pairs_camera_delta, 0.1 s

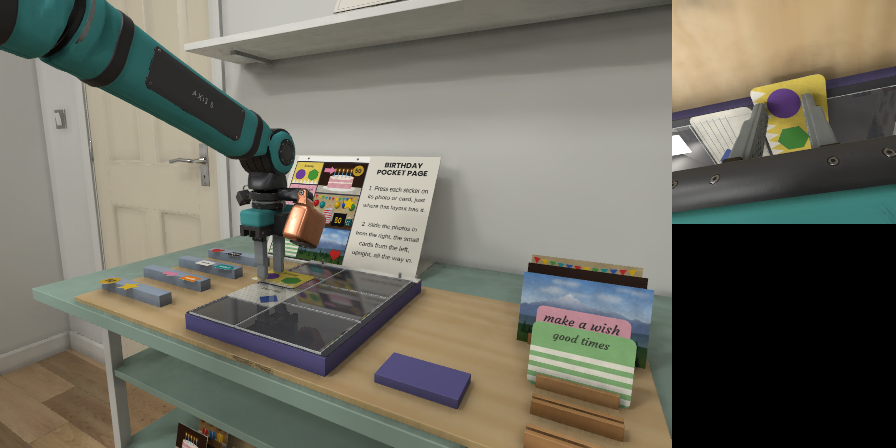R -127 87 780, 0 98 19, 51 -16 85, 37. Camera 288, 0 -98 -19

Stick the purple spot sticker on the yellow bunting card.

position x=+7 y=+1 z=-3 rotation rx=-0.1 ry=+0.0 rz=+0.1 grip=-37
